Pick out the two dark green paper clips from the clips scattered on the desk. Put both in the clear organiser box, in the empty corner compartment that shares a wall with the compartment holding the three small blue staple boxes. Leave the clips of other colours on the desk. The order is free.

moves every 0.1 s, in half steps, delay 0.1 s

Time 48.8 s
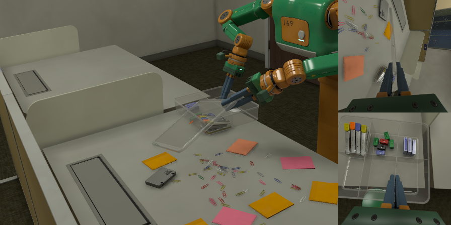C524 R536661631461590481456500590002e552597692 L530627543422551536449415509009e628589524

L514492495497500492500
L514490495499500491500
L511492495499502491500
L510492493497504492500
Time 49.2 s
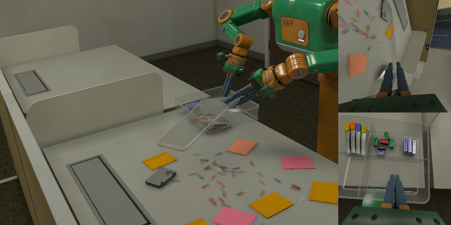C524 R536661631461590481456500590002e552597692 L532625541424554536446416510009e629588523

L511492495497502492500
L508494497497500492500
L504498499498502494500
hold
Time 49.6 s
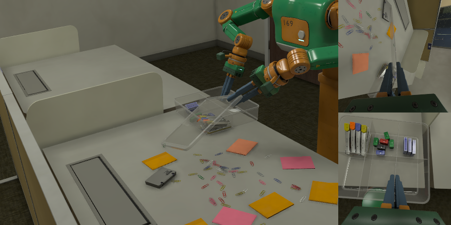C524 R536661631461590481456500590002e552597692 L534623540426557536443418512009e629586523

hold
L503498498498502494500
L505494494497504492500
L505490489496504491500
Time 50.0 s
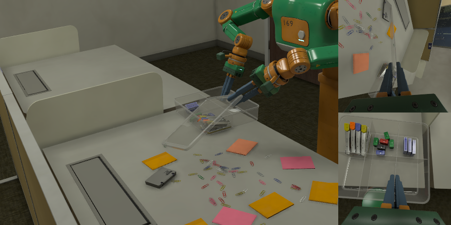C524 R536661631461590481456500590002e552597692 L534623539427557537443419512009e629586523

L505490487494506492500
L506490484494506492500
L506490484494504492500
L507492483494506492500
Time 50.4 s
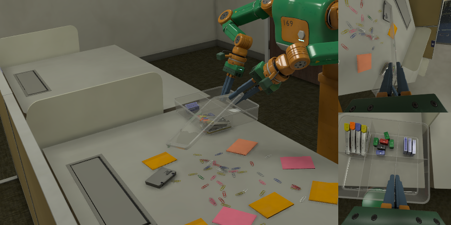C524 R536661631461590481456500590002e552597692 L535621536431561539440422516009e627585523

L507494483495506493500
L506494481495506493500e484486502
L505494479495506493500
L506494481494506495500
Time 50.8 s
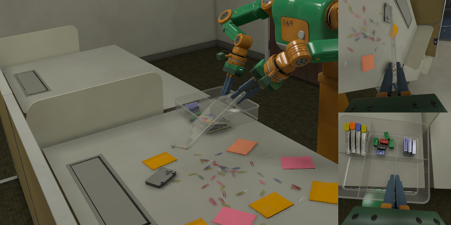C524 R536661631461590481456500590002e552597692 L537618531436564542439424521009e623582523

L507496483494504495500
L510498483497504495500
L514500485
L515500487495500496500
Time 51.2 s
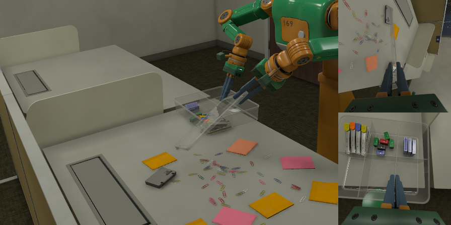C524 R536661631461590481456500590002e552597692 L538617528438565544438425525009e621582524

L516500488493500497500
L518502487
L518504487496502498500
L519506489
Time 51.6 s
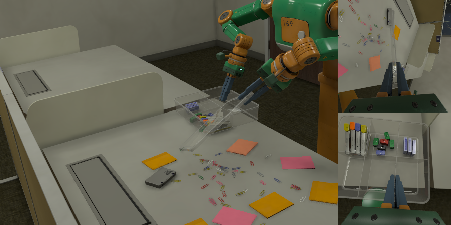C524 R536661631461590481456500590002e552597692 L541617525438566543439425526009e624582523

L519506492496500498500
L517504493496498498500
L515504494
L509504496498500497500
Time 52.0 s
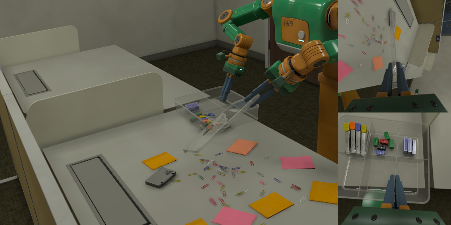C524 R536661631461590481456500590002e552597692 L546618522437565542440424527009e628582523

L503504500498500497500
hold
hold
L498500504502498503500
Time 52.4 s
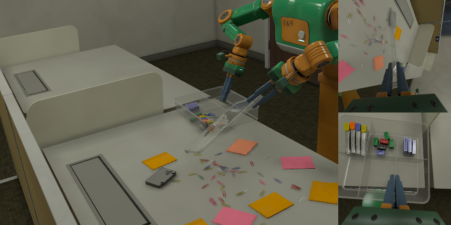C524 R536661631461590481456500590002e552597692 L546618521437565543441424527009e628582523

L496496505508498514500
L493490505512498524500
L493484505514498527500
L502478499509500523500
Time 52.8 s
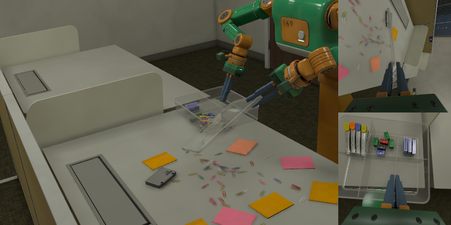C524 R536661631461590481456500590002e552597692 L545618521430556545448417522009e630585523

L507474495504502517500
L503482500503496510500e513508501
L496494508502490506500e521510502
R498506501500500500500 L495498511501486504500e526508501
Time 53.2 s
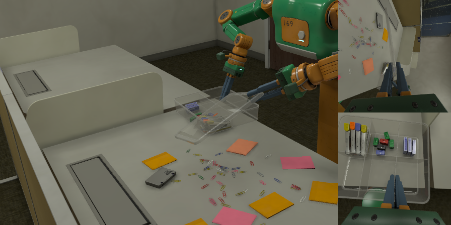C524 R536661631461590481456500590002e552597692 L546613521423544547459410517009e633587523

R494506499 L494496512501484504500e532504504
R488506494498500501500 L494496512502484506500e530500504
R481506491498500504500 L494500512502484506500e530496504
R477506489496500505500 L494500512500484507500
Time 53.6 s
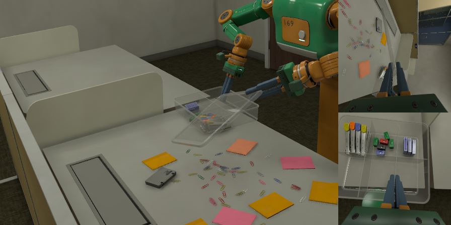C524 R536661630460590481456500590002e551597691 L545613522416541537461409512009e640587523

R474504487496502505500 L495500513500484507500
R468504483496502505500 L495500513502484506500
R463504479496500508500 L495502513502484506500
R459504477494500509500 L496502515500486507500
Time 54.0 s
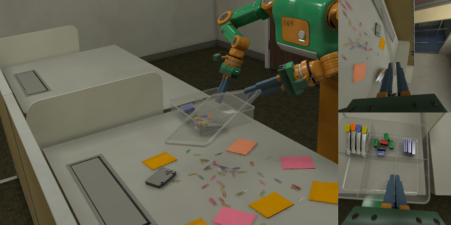C524 R531661627458588480457500590002e550598689 L544613525410536525465407507009e646586524

R454504474493500510500 L497504517500486507500
R448504471494500512500 L500504517500486510500
R444502466492500513500 L501506519500488510500
R438502465492500513500 L502508520500488510500
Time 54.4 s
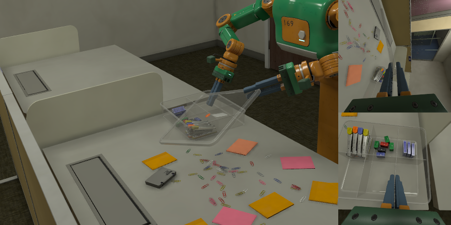C524 R521661622452585477456499590002e549600685 L544613528405529514471404503009e650584525

R434502463490500514500 L505510524501488512500
R433500464490500514500 L511514526499490513500
R430500464490500514500 L516516530499492516500
R430500464489500515500 L520520532502496516500
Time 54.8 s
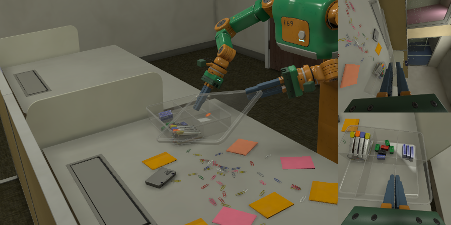C524 R506662613444578473456499590002e546603677 L547616533402519503481402501009e653586526

R431500465489500515500e491506467 L525522531502500516500
R433500464489500515500e478484459 L526522530500502514500
R437498464490500514500e466456448 L525520529500502514500
R437498466492500513500e468452442 L520518525499502513500
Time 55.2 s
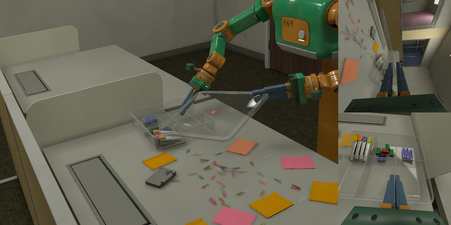C524 R491662605436570469456499590002e541600667 L552621540400507503493400499009e654590528

R439498472491500511500e478466442 L517518520500502510500
R448496476494502509500e491484450 L513514515500502507500
R454496476 L512508514499502506500
R459496480495500503500 L507506510
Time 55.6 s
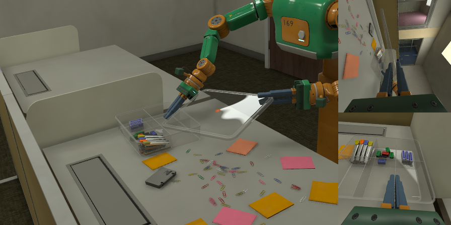C524 R480662599432566468456499590002e538595658 L556624543400500504500400499009e654593529

R466496483
R472498485
R476496487 L501498502
R481498491 L501498502500498503500
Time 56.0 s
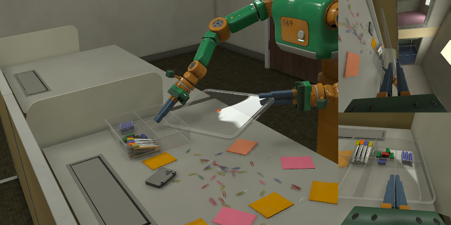C524 R472662595431565467456499590002e539596650 L556625544400499505501400500009e654594529

R484496492
R488498494497500502500
R489498495497500502524
R494498499
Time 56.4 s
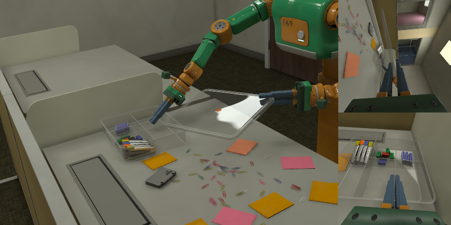C524 R468662593431565467456499590002e541597644 L556625544400498504502400500009e654594529

R497498500
hold
R502494503
R506482505
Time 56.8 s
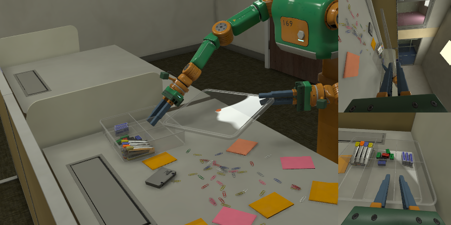C524 R467662593431564466456500590026e541597643 L556625544400498504502400500009e654594529

R510466507
R518446512498498501500
R528428515500496500500e480444558
R542424524500492500500e485440569
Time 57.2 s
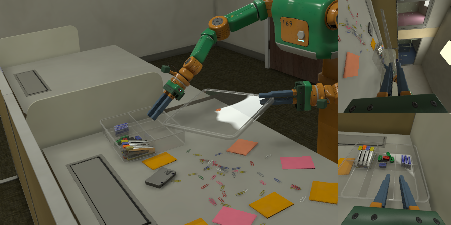C524 R469654594431563466456500590026e538592651 L556625544400498504502400500009e654594529

R552430532502486499500e495446575
R560436536502484499500e505454580
R561442538502484499500e513460574 Le498502501
R557448535502484499500e518466563
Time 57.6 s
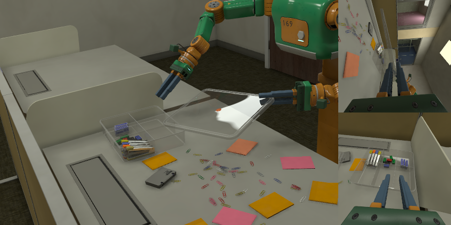C524 R480638600434564460448500586026e537580668 L556625544400498504502400500009e654594529

R554454531502484499500
R546462526502486499500
R538470522500488497500
R529476516500492497500
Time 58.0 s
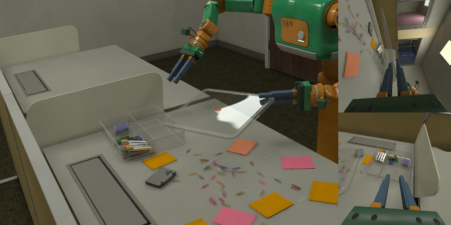C524 R491628607439564453439500579026e541574681 L556625544400498504502400500009e654594529

R520484510500494500500
R510492507
hold
hold
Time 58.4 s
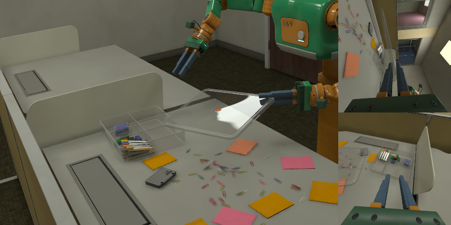C524 R496624609441564451436500577026e544573687 L556625544400498504502400500009e654594529

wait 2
R503500500
R502502499 L503500500
hold
L503498500
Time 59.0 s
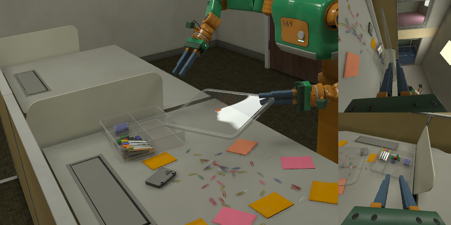C524 R495624609441564451436500577026e544573686 L556625544400498504502400500009e654594529

hold
hold
L505504514500502500500
L505508528500506503500
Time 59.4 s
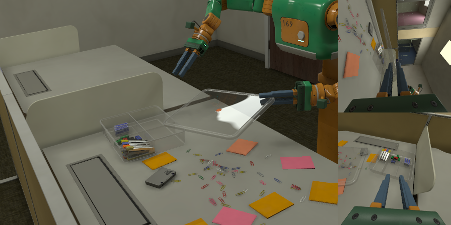C524 R495624609441564451436500577026e544573686 L557625544400498504502400500009e654594529

L506512543500510503500
L508516556500512503500
L510518566501514504500
L511522571501516504500
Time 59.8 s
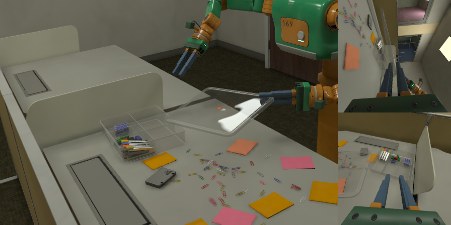C524 R495624609441564451436500577026e544573686 L558628553401497510503400500009e654598530

L509522572500516503500
L509522572501516502500
L511522571501516502500
L512522572501516504500
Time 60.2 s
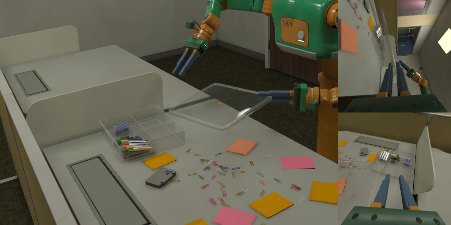C524 R495624609441564451436500577026e544573686 L559633568402495521505400499009e653606534

L512522572501516504500
L510522569500516503500
L508524563500514500500
L507528559500512500500
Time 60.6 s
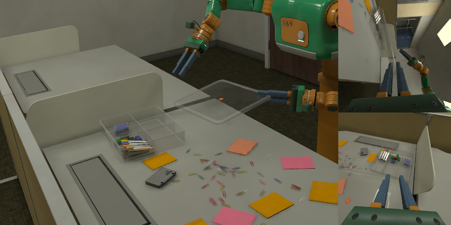C524 R495624609441564451436500577026e544573686 L562638584406492532507400498009e651614539

L508532553499510498500
L508536546498508497500
L506538540498506494500
L505538531498504494500
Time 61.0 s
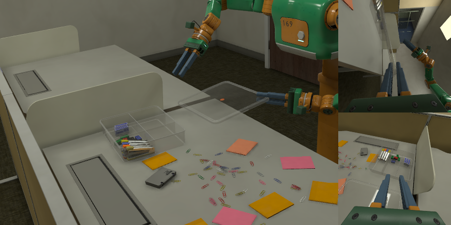C524 R495624609441564451436500577026e544573686 L563645596408494539506400498009e649620544

L504538527497502495500
L503538522497502495500
L502536513
L503536508499502498500
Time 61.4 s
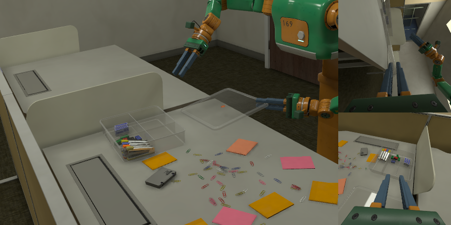C524 R495624609441564451436500577026e544573686 L563655603409498541502400500009e646625550

L502534503
L503532500499500496500
L503528500
R506500501502498499496 L502524499
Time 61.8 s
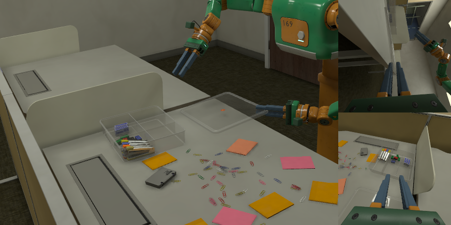C524 R495624609441564451436500577026e544573686 L563661603409499542501400500009e644626552

R516510501502494499500 L502520499
R530522501502486499496 L502516499
R547538501503476498500 L502510499
R561550503507468495496 L502504499499498498516
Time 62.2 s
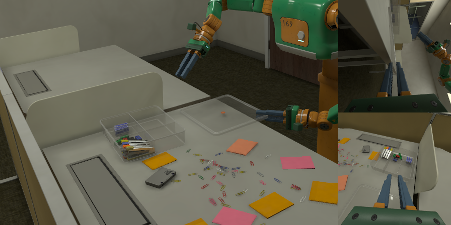C524 R499627609445565448432500573018e545574688 L563666603409500542500400500009e642628554

R570558505507466495500
R571560503507464495496 L503500500500500500537
R568564503507466495500 L503500500
R564568504507470495497
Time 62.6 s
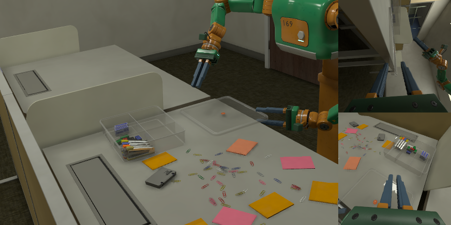C524 R513639610461569439416500554010e548578692 L563666603409500541500400500046e642628555

R558568505505474497500e504528502
R550564504503480498497e502534499 Le494498499
R541558503503486498500e501532494
R533548501504488499500e500526493
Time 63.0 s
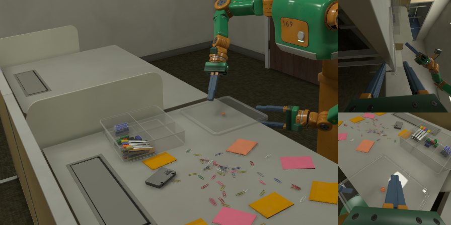C524 R525653611475572435407500536000e549584693 L563666603409500541500400500050e642628555

R524536503503492500500
R518526502500496500500
R510512500500498500500
hold
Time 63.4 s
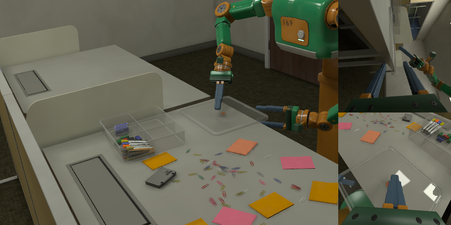C524 R531662611480573435404500530000e549589692 L563666603409500541500400500050e641627555

R502500499
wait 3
L502500499
L500502497
hold
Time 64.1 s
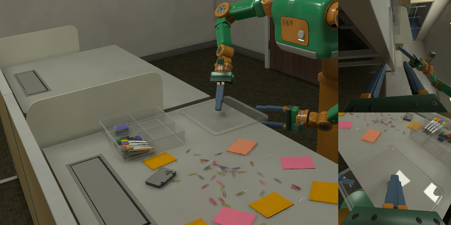C524 R531662611480573435404500529000e549589692 L563666603409500541500400500050e641627555

hold
hold
R502502499
R502506499
R503508500
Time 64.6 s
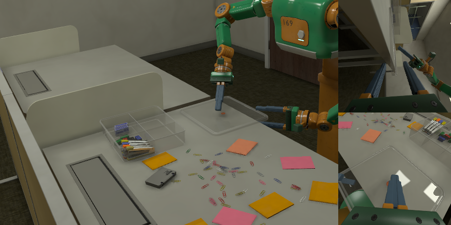C524 R531663611480573435404500529000e549590691 L563666603409500541500400500050e641627555

R503508500
R502508499e502510499
R502506499e504510502
R503504500e504508502
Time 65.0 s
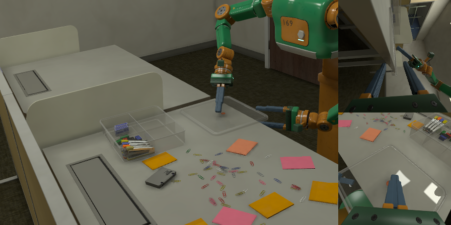C524 R531665611480573435404500529000e549591691 L563666603409500541500400500050e641628555

R501504502e503506500
R501504502e503506500
R502504499e503506500
R502504499e502506499
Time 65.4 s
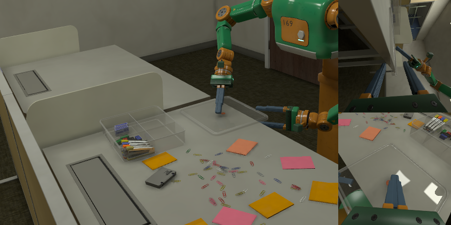C524 R531666611480573435404500529000e550592691 L563666603409500541500400500050e641628555

R502506499e503508500
R502500499e500500500
hold
hold
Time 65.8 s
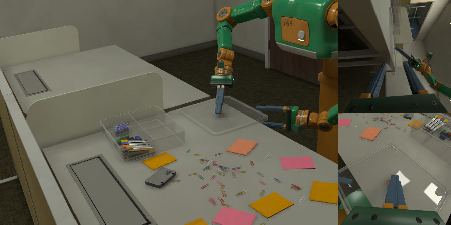C524 R531666611480573435404500529000e550593692 L563666603409500541500400500050e641628555

hold
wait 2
R503502500
R502506499
R495506496
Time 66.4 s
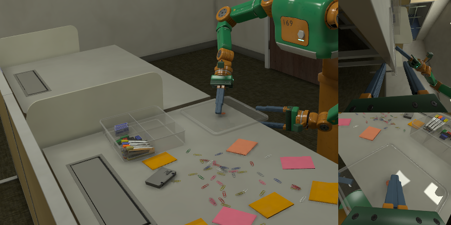C524 R531666611480573435404500529000e550593691 L563666603409500541500400500050e641627555

R485506493
R470506485502500499500
R458506479
R449506473
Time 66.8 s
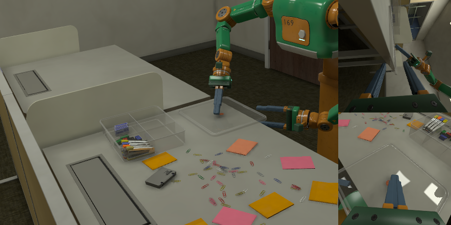C524 R528666610480573435404500529000e548593689 L564666603409500541500400500050e641627555

R446506472500500500500
R446506472
R449506477
R461506483
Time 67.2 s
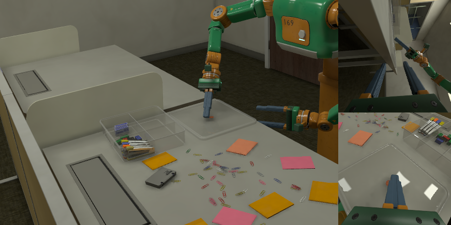C524 R518666604481573435404501529000e542590680 L564666603409500541500400500050e641627555

R472506488
R482506496
R492500499
R496476501
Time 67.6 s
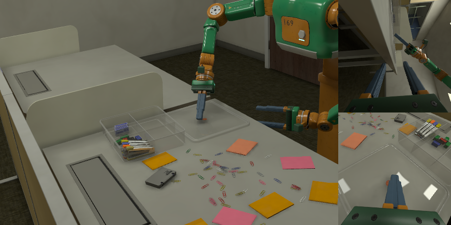C524 R512666602481573435404500529000e538585673 L563666603409500541500400500050e641628555

R497452500
R503462500
hold
hold
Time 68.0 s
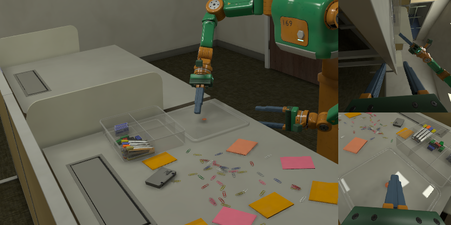C524 R512660602480574435404500529000e539580675 L563666603409500542500400500050e641627555

R502500499
L503500498
L515494494
L525482490
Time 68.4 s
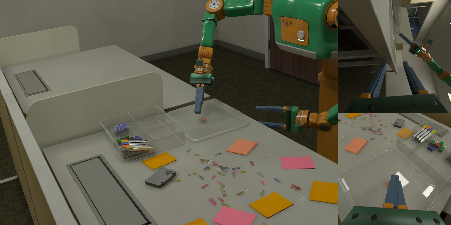C524 R512660602480574435404500529000e538580675 L563666603409500541500400500050e641627555

L519450492
L505420497
L489404495497502507500
L471400491494504512500
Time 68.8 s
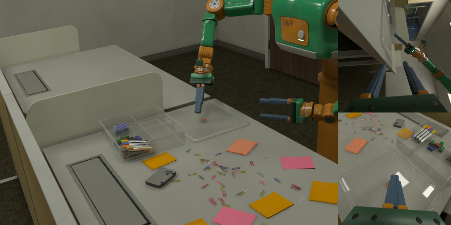C524 R512660602480573435404500529000e539580675 L566653601409500541500400501050e650621547

L447410484488506521500
L425426475483506527500e451496473
L412446469477506526500
L405466467471506521500
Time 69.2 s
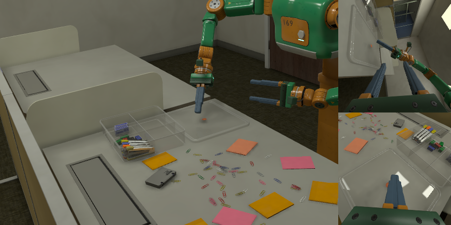C524 R512660602480574435404500529000e538580675 L553636597412492546515402512050e641619541

L405488462467504509500
L406504454464500498500
L415516445464496491500
R504496499 L420522436464492487500
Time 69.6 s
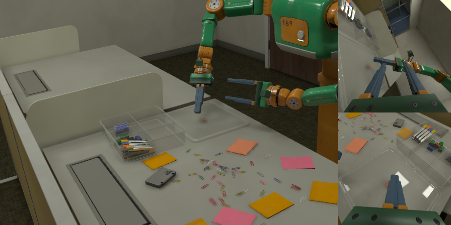C524 R511660602480574435404500529000e539580675 L534633590414498550521407532050e629617538

R503486490499504498500 L426524427467486484500
R503474480497510495507 L434524422468482483500
R502460469494516495500 L442522416471480479500
R499446457493522493505 L449516411473478480500
